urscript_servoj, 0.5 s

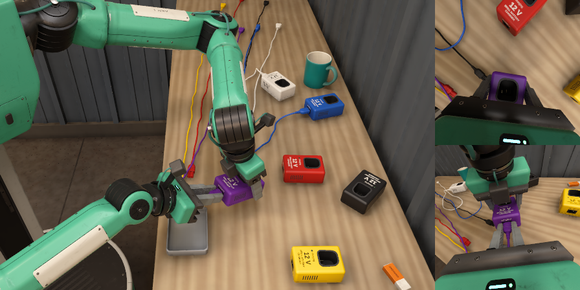R joints 57 1 -82 91 -140 34 18, 502 310 88, 22 86 -45, 97 -26 -1, 18. L joints 54 63 -62 112 -118 98 119, 526 402 63, 5 22 -97, 97 -26 -1, 65. Torso joints 654. Camera 928 -131 795, -50 54 -68, 73 68 0
servoj([0.9881, 0.0191, -1.4380, 1.5825, -2.4352, 0.5997, 0.3195]) # right
rq_move(213) # right
servoj([0.9416, 1.1043, -1.0820, 1.9541, -2.0556, 1.7094, 2.0740]) # left
rq_move(105) # left
set_torso([0.654])

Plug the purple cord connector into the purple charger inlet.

servoj([0.9907, 0.0467, -1.4410, 1.6201, -2.4460, 0.6011, 0.3377]) # right
rq_move(255) # right
servoj([0.9440, 1.1008, -1.0788, 1.9623, -2.0447, 1.7116, 2.0760]) # left
rq_move(128) # left
